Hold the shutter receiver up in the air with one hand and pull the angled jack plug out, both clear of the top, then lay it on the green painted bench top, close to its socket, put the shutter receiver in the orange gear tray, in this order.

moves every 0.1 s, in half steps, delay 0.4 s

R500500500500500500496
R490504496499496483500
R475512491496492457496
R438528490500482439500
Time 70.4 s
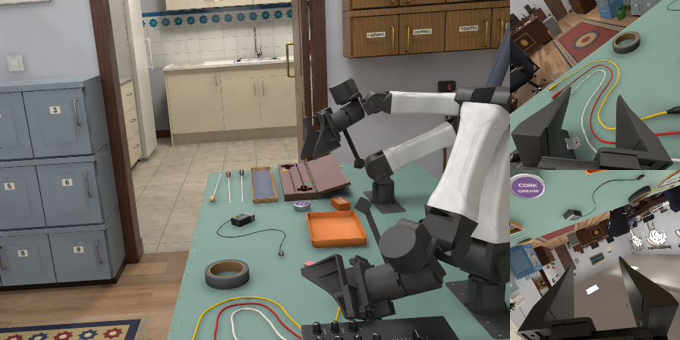C515 R533587596414532461535481408075 L522602456413537534550556567075

R393544490511472434496
R362568491528456451500
R347596496544442478500
R351608501552432500500
R359606504550428515500
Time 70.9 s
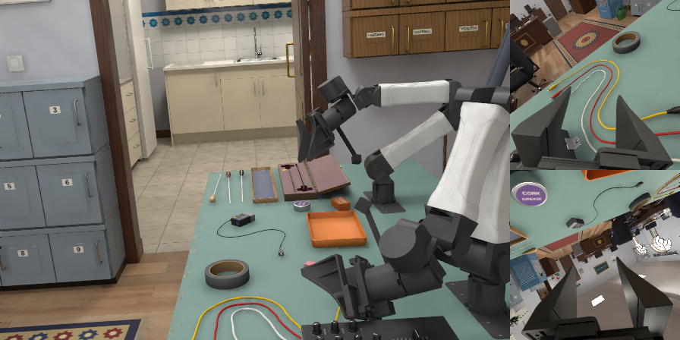C515 R528589596421545459533475409063 L522602456413537534550556567075

R369584503543430525500
R379562497536438529500
R404540492526450530500
R434522489
R457506490
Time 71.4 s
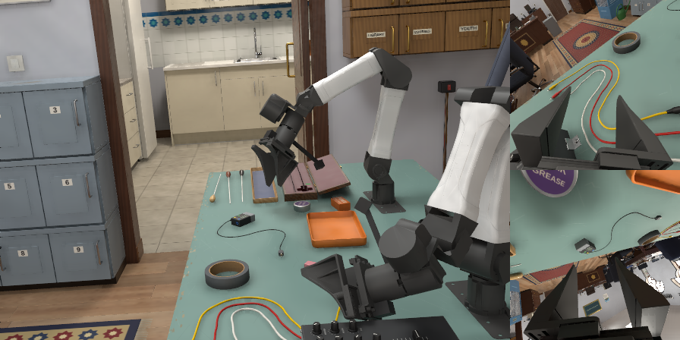C515 R506608596446569452552483416063 L522602456413537534550556567075

hold
hold
R479506489502492508500
R480534483506492506500
R475554475507490507500
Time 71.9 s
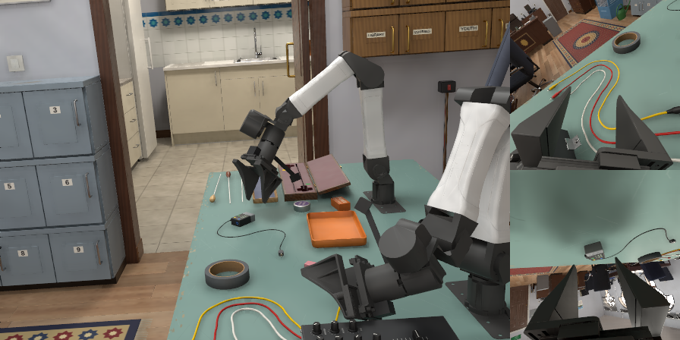C515 R495616596450571450570499429063 L522602456413537534550556567075

R467566470509488508500
R469570471
R471566475506496506500
R474554481
R479542485
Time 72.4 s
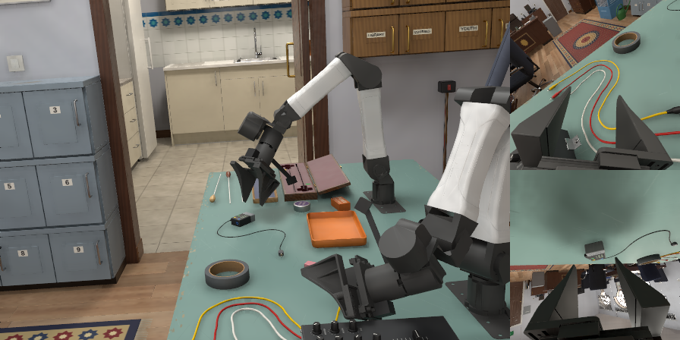C515 R492618594450570449573502431063 L522602456413537534550556567075

R483532489
hold
hold
hold
R499522497501502498460
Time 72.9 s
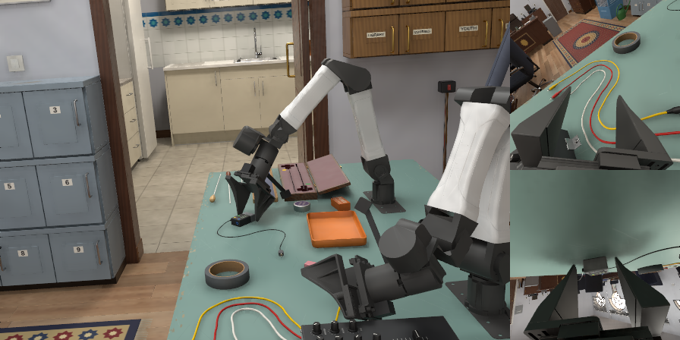C515 R489626590450570449575505434063 L522602456413537534550556567075

R499522497501502498460
R501522498501502498460
R499522502503502499463
hold
hold
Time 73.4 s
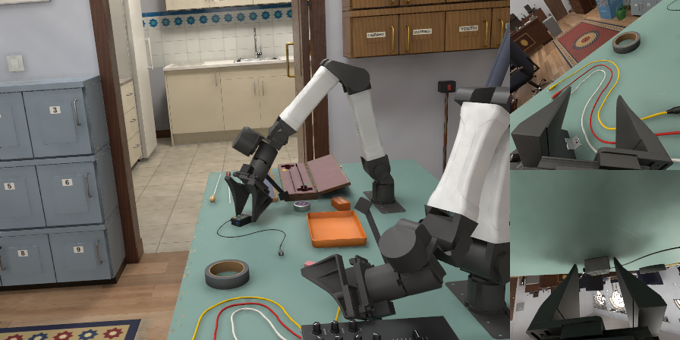C515 R488626589449569448575505434048 L522602456413537534550556567075

R506516501 L500498504497502501500
R500484500507500504500 L493492526482516503500
R498450496513496510500 L488488554462536504500
R511442493524492515500 L484490586441560508500
R531440489535488520500 L480492608422582515493
R537438486547484527500 L486496621412598523500
R543446487556480531500 L496508627408608527493
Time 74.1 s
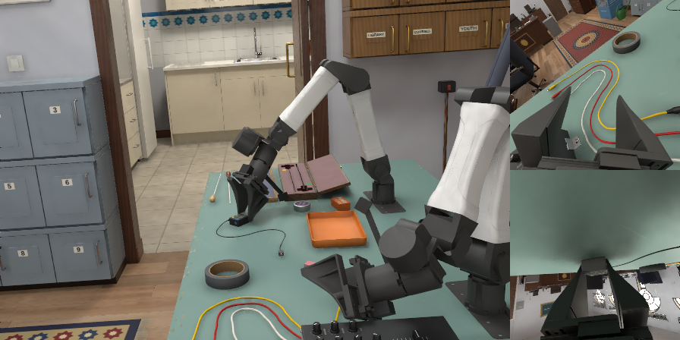C515 R487626589448568448575506434034 L522603456413537534550556566075

R552464492564480530500 L506518631409616533500
R555474499569480529500 L512520632413622538493
R553472502573480531500 L514516632418626545500
R550464503574478532500 L516512633423630551494
R550458503576476533500 L517508631431632558500
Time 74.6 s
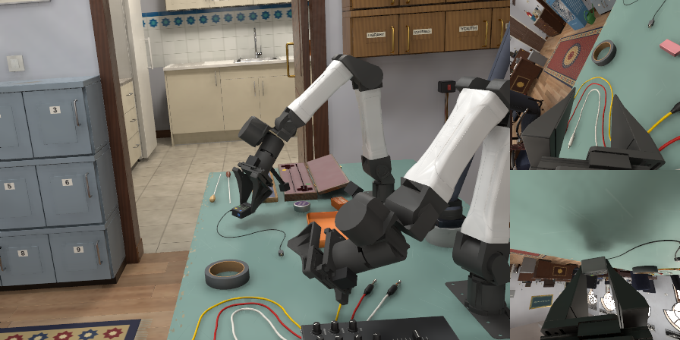C515 R490617585444569454577523441034 L517598473426543552559578520061

R550454503576476533500 L520506630440634562493
R552456504575474531500 L523504630451636566500
R553458505575474528500 L525500629461638570493
R553460505574474525500 L526496627471640574500
R553460505575474523500 L527494623479640579494
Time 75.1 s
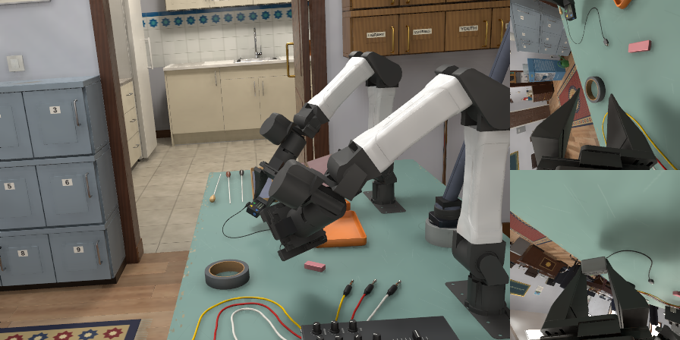C515 R499613580439573469578551465034 L515597497455554571528584453048

R553460505575472523500 L526492617489640582500
R552460504577472524500 L524492612498638586494
R551460506578470525500 L525494607507638587500
R549460505580470527500 L522496604514634587500
R549464505582468528500 L523498599521628584500
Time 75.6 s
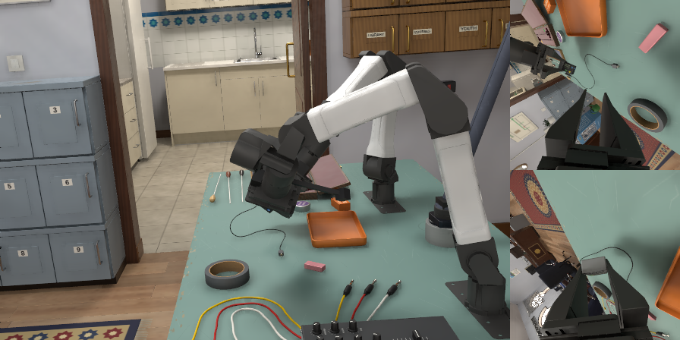C515 R508607575432571483572569499034 L515594520488560579455568442028

R547466504584470529500 L522498594526622580500
R545464504582470530500 L524500586529608570500
R541464502580472534500 L522502578530594561500
R537462502574474532500 L517506567526574549500
R531466503565478531500 L512508557523556538500
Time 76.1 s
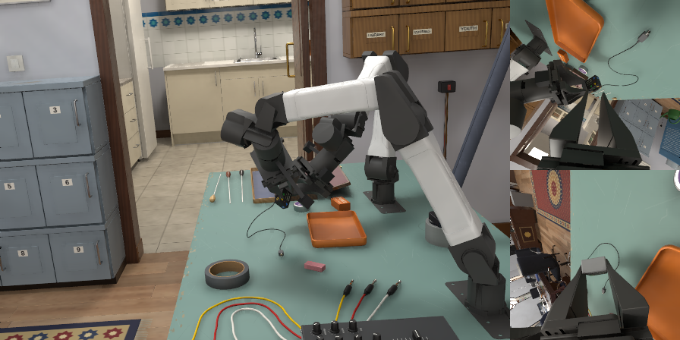C515 R516602571426567494561570538034 L516591540515561578405531494022

R523472505552486526500 L506508544518538528500
hold
hold
R501492513
hold
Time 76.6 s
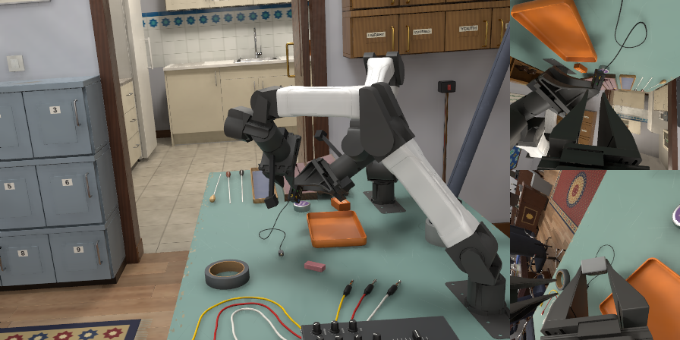C515 R524598568418557502541558570034 L518591553531559574409495542022

hold
L513498525508502498500
L522494537514500500500
L529498549518498497500
L534502554520498498500
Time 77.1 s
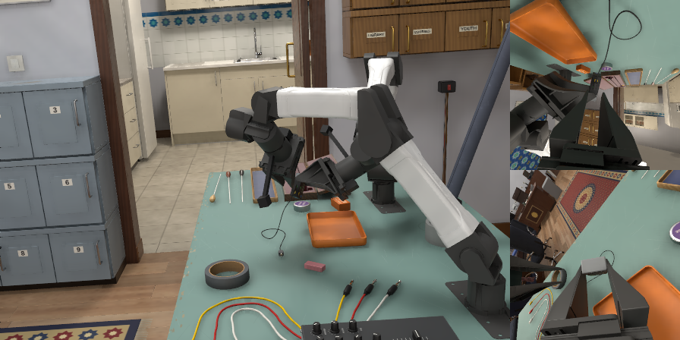C515 R526595568414550506535551578034 L518591555533559574414486550022

L528490557
L515482554519498507500
L506482546515498510500
L502488534509498508500
R500500507510500504500 L501490524
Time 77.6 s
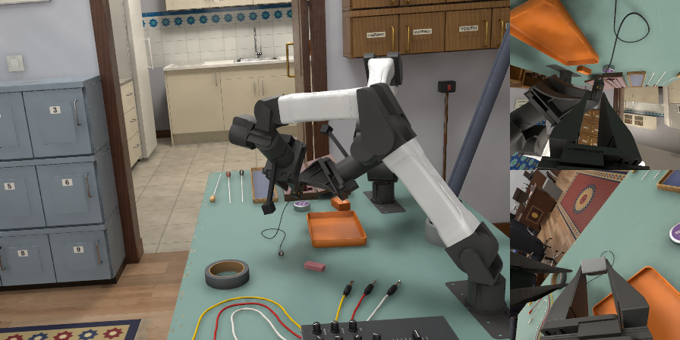C515 R526595569414550506535551578034 L521595558535557575414488549022

hold
hold
hold
L504490505502500504478
hold
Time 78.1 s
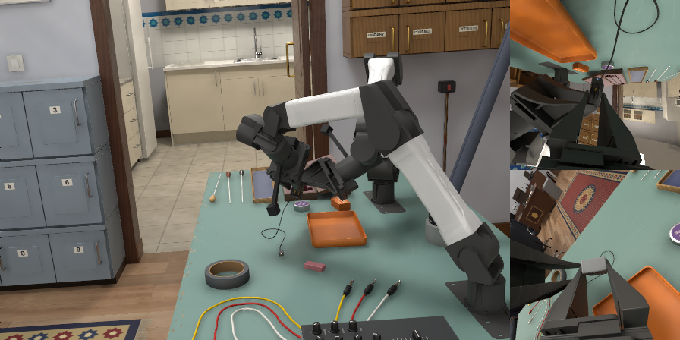C515 R526595569414550506535551578034 L523596564533553578413484548022

hold
R501502506
hold
hold
R504512517511500497500 L490488496501496506500
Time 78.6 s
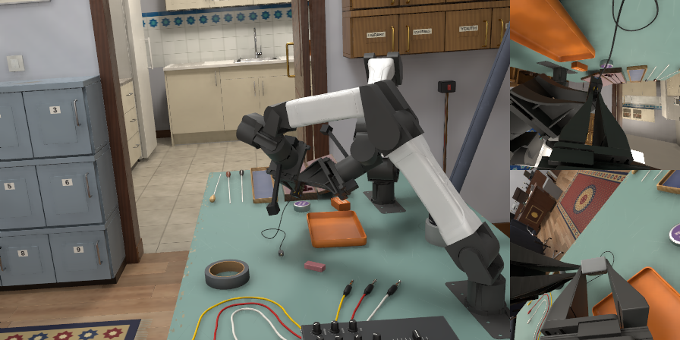C515 R526595569413550506535551579034 L523596565533553578413484547007

R508522529517502492500 L478484486501494506500
R512534541525502487500 L466476479502490508500
R515542554531504484500 L458468473501488510500
R519550564539504479500 L453462470501486513500
R523556573544506478500 L447456464502484515500
R525560581548506476500 L442452461501482517500
R525560584549506474500 L437450458503482518500
R524554579545506476500 L438448459
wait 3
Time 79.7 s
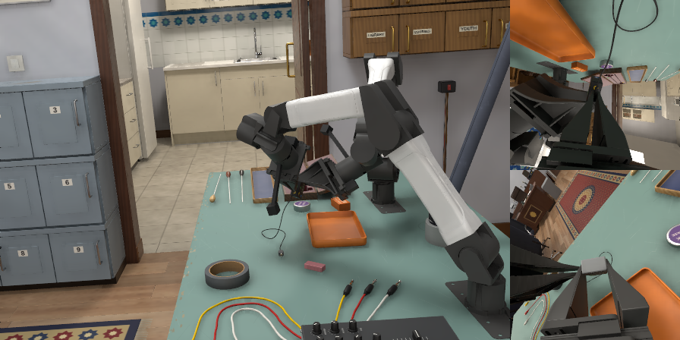C515 R526597570415551508536547581034 L521596564532553579413484546006

hold
hold
R505502496470506495500 L493498519496496507500
R508498484437512491500 L490526539490492505500
R517504480402522486500 L492546559483486504500
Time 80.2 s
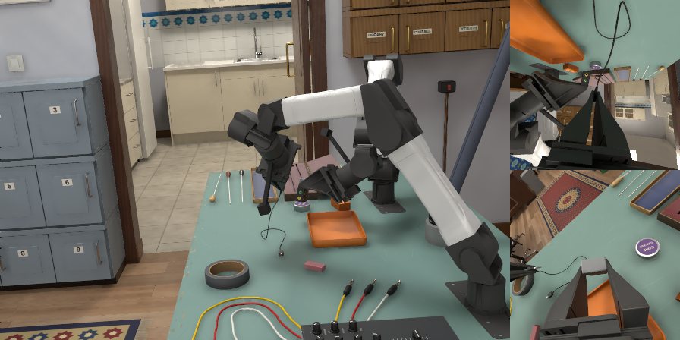C515 R529602579419556520541528587034 L514593559524554580410480540006

R527508476373532480500 L495564579479482503500
R533516474354542473500 L496584597477478500500
R539524468347548466500 L496596601479472496500
R544532464344552455500 L491594598484466495500
R547534459347554447500 L488592591488462493500
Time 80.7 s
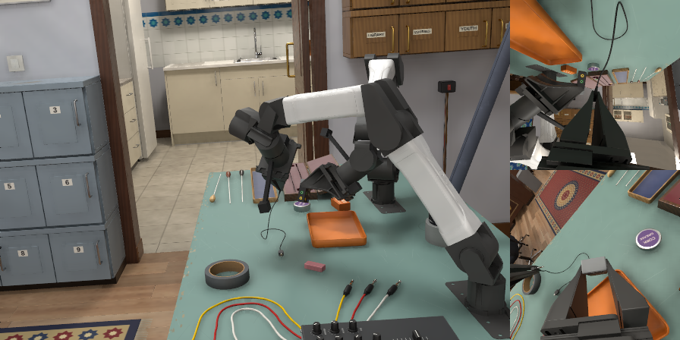C515 R530602579421561512545543579034 L514594562522557579410480539006

R549532455355552442500 L488594575489458488500
R549530453367550438500 L491602556488454481500
R547526451384544440500 L493602538489456479500
R545524455401538443500 L495598523489458479500
R540520459420530450500 L496588510492466483500
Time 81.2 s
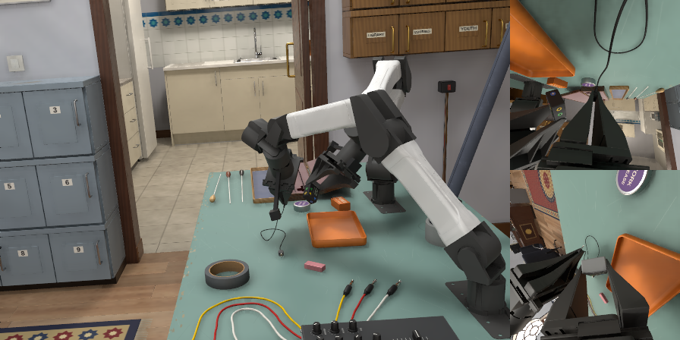C515 R534602576430568479566573516034 L517609576516565574406488531006

R534514465437522458500 L497576505494476487500
R525510471 L497558505
R517506477468508480500
R512504481480504487500 L501540503
R506502487 L502540501495496497500
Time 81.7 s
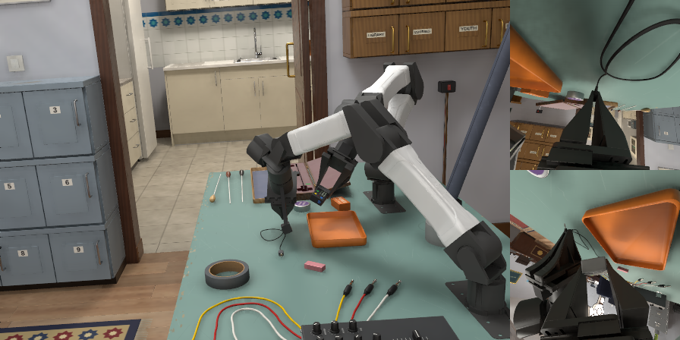C515 R539606572441567456580547463034 L517621581508568573401498512006

hold
hold
R499498494 L504540498495498497521
hold
hold
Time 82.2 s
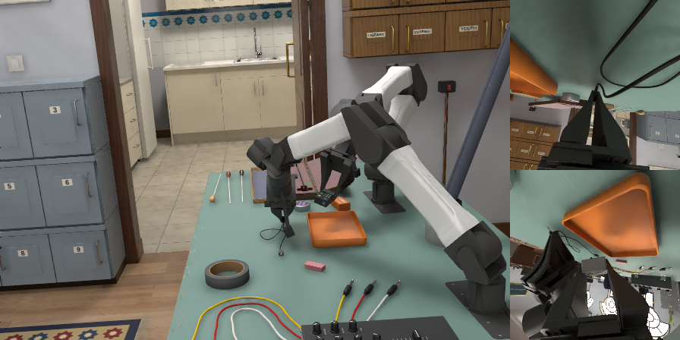C515 R542607569446567450583532454034 L516623582506566574400500508006

hold
hold
hold
R501512491495500497500 L506480471495492497500
R507528485491500492500 L510430443497484498503
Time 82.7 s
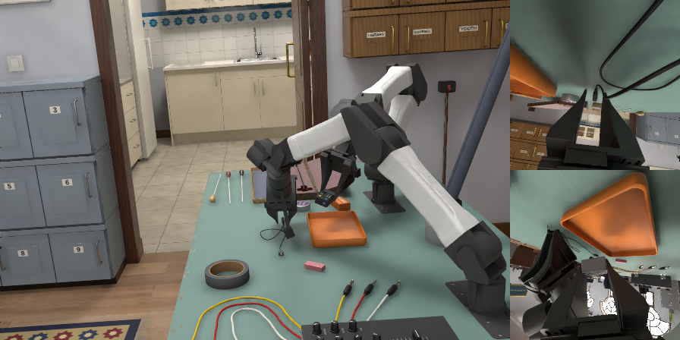C515 R542607569446567449583531454034 L516623582506567574400500507027

R514546478488500485500 L523394411498474499500
R518562471483500478500 L536364386502462504513
R517566468478506475500 L549354368505458508500
R513560468472510473500 L561370361506456509513
R506548468469516474500 L574408370505460508500
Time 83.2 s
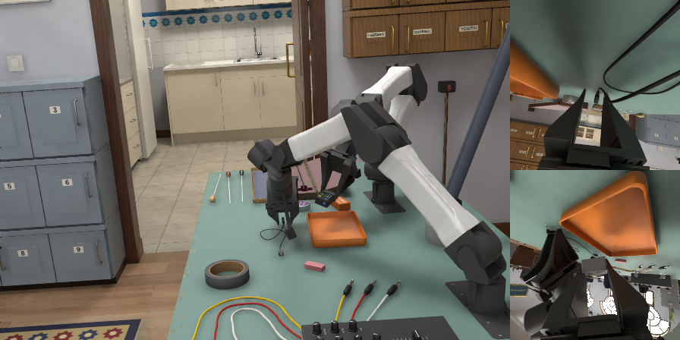C515 R542608569447567448583530453034 L517623580506568573400502506030

R502540471467520474500 L586448381500466504514
R500534474470520476500 L582476398498470503500
R499532478472518480500 L572486415498474503505
R499532483479514485500 L556486433500478504500
R500532486483510489500 L540484454503484507500
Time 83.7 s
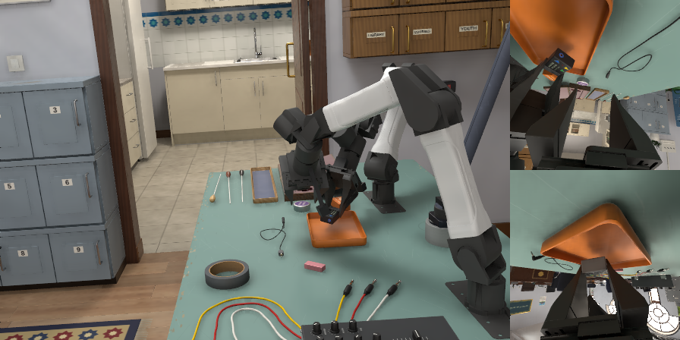C515 R545619567454571446584515449034 L529602558491567574401500488067

L524486473
L511490486504492505500
R503514495
hold
R506514501
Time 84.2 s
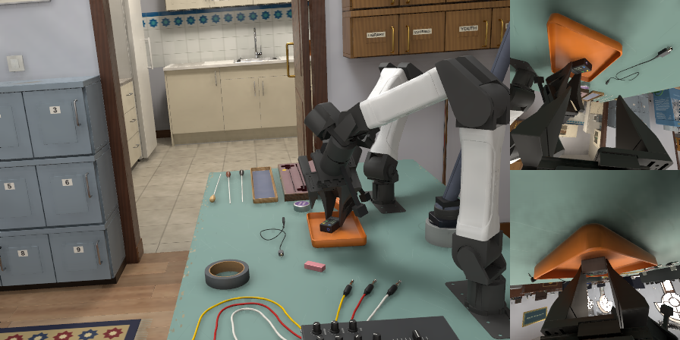C515 R545624565456569443580501440034 L541600544482568571403499477075

hold
hold
hold
hold
hold
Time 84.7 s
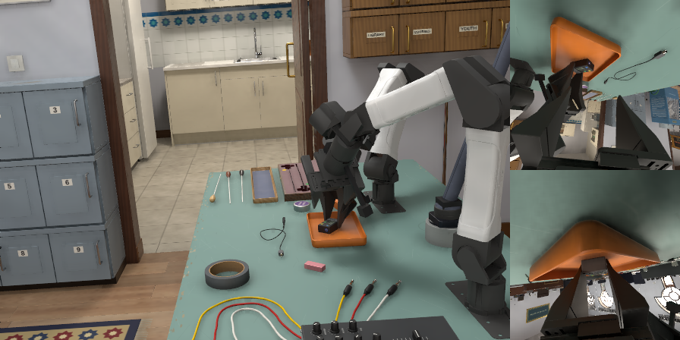C515 R544624563455567441580500440034 L541599543480568571403499474075

hold
R508514503500500496522
hold
hold
hold
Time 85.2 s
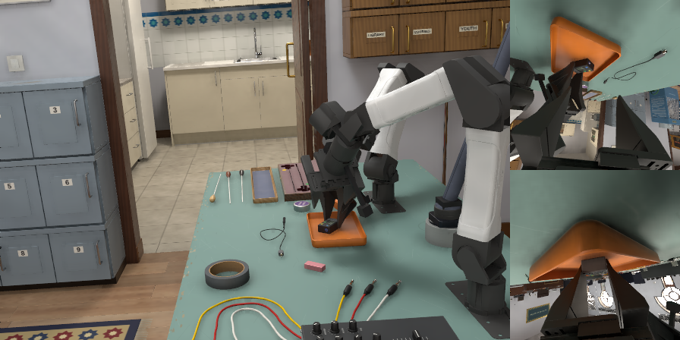C515 R544624563455567441580500440034 L541599543480568571403499474075

hold
R507514504
hold
hold
hold
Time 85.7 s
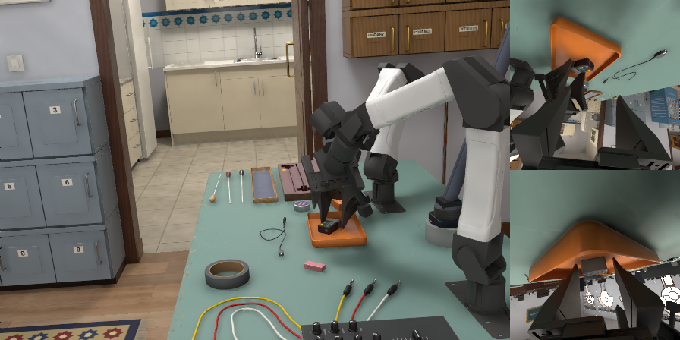C515 R544624563455567440580500440056 L541599543480568571403499474075

R503470502497500498500
R500426500496500500508
R502386504
R502352504496498502517
R508352510499498502500
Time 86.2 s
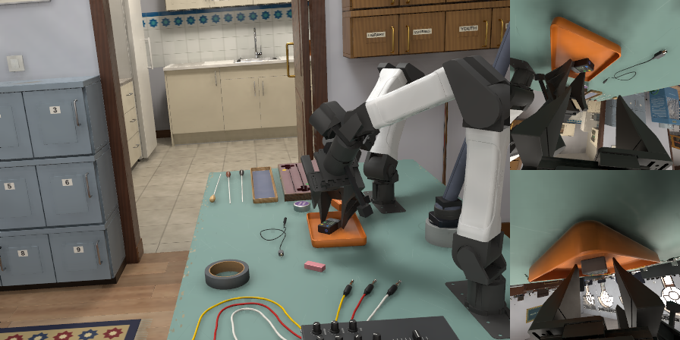C515 R544624563455567440580500440056 L541599543480568571403499474075

R520382522
R530436531
R530476531
hold
hold
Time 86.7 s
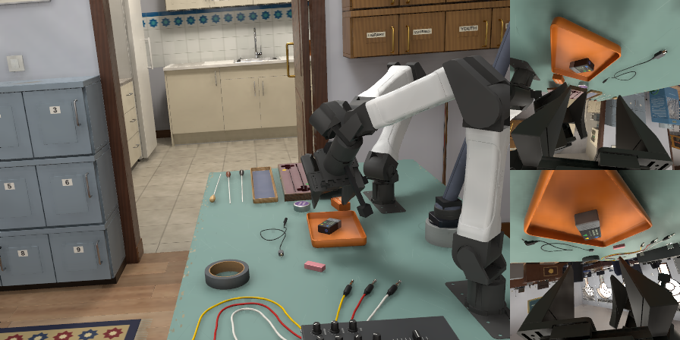C515 R542604562451560437580501439075 L541599543480568571403499474075

R510498511505498496500
hold
hold
R500486500
hold
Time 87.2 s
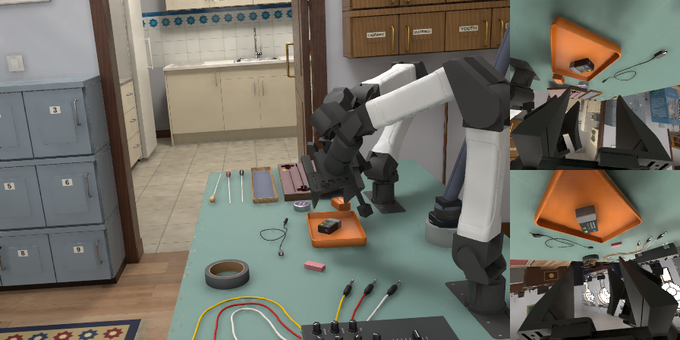C515 R546600565455566440580500440075 L541599543480568571403499474075

hold
hold
hold
hold
hold
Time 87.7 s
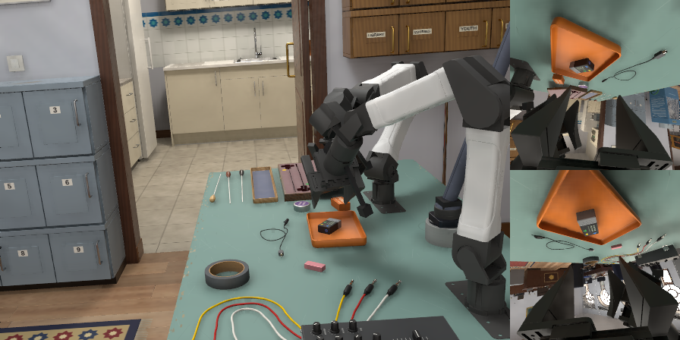C515 R546601566455567441580500440075 L541599543480568571403499474075

hold
hold
hold
hold
hold
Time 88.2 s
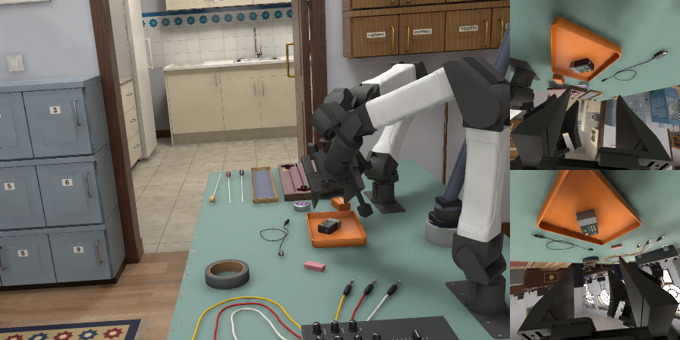C515 R546601566455567441580500440075 L541599543480568571403499474075

hold
hold
hold
hold
hold
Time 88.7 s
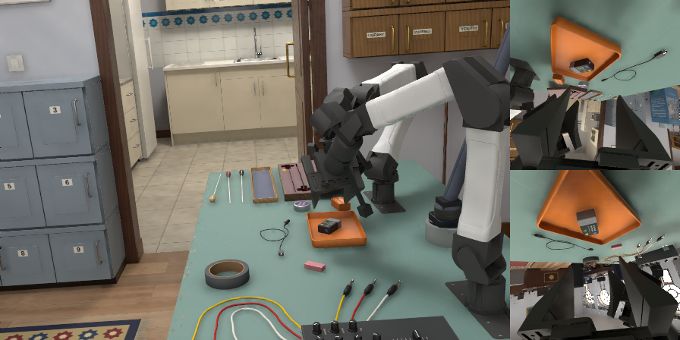C515 R546601566455567441580500440075 L541599543480568571403499474075

hold
hold
hold
hold
hold
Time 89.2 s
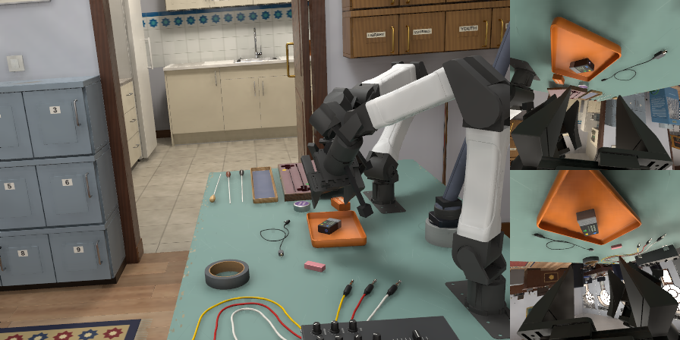C515 R546601566455567441580500440075 L541599543480568571403499474075

hold
hold
hold
hold
hold
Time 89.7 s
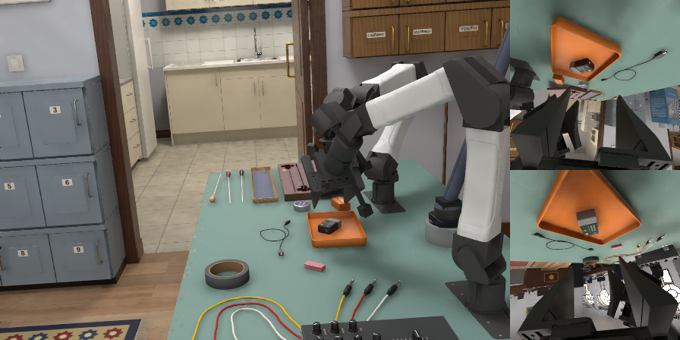C515 R546601566455567441580500440075 L541599543480568571403499474075

hold
hold
hold
hold
hold
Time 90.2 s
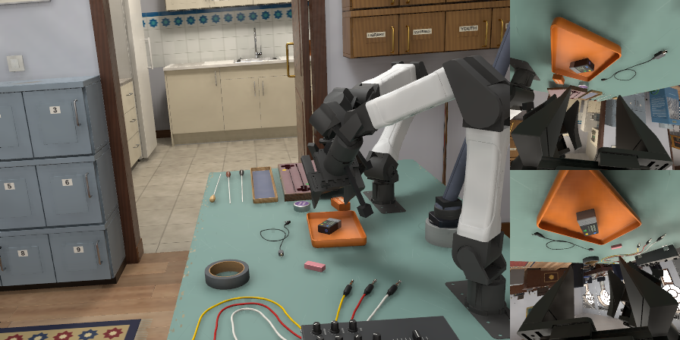C515 R546601566455567441580500440075 L541599543480568571403499474075

hold
hold
hold
hold
hold
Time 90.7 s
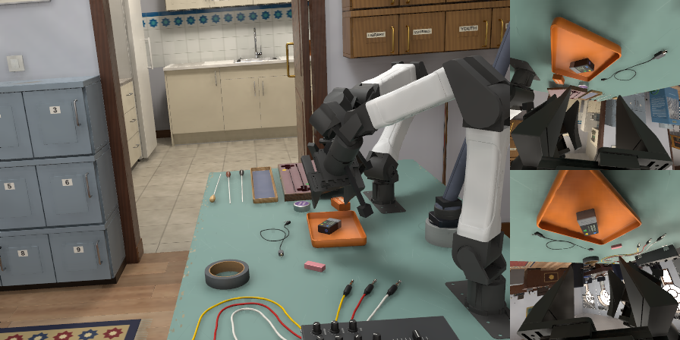C515 R546601566455567441580500440075 L541599543480568571403499474075

hold
hold
hold
hold
hold
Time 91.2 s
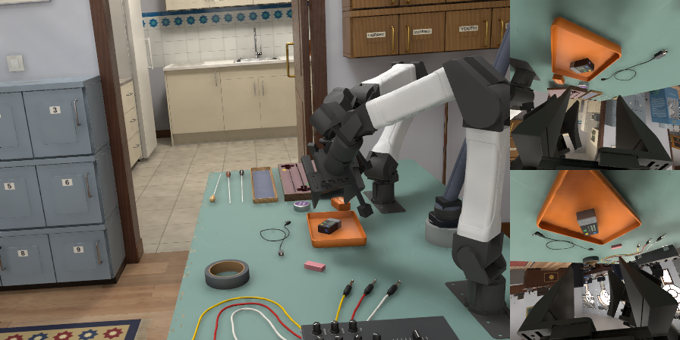C515 R546601566455567441580500440075 L541599543480568571403499474075

hold
hold
hold
hold
hold
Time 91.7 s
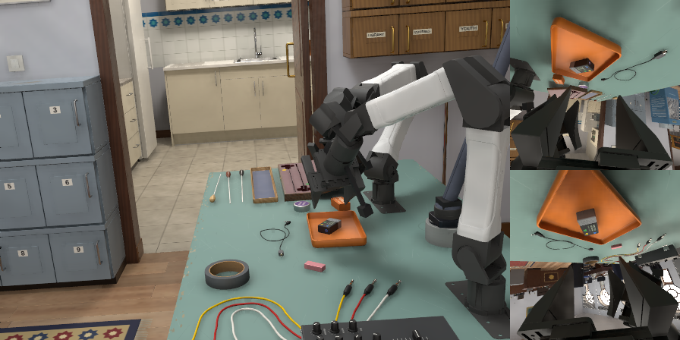C515 R546600566455567441580500440075 L541599543480568571403499474075

hold
hold
hold
hold
hold
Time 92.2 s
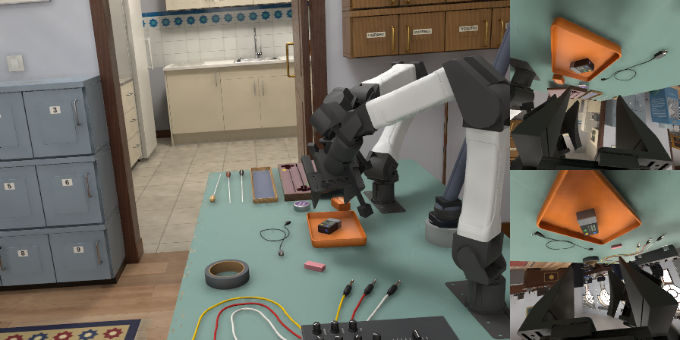C515 R546600566455567441580500440075 L541599543480568571403499474075

done
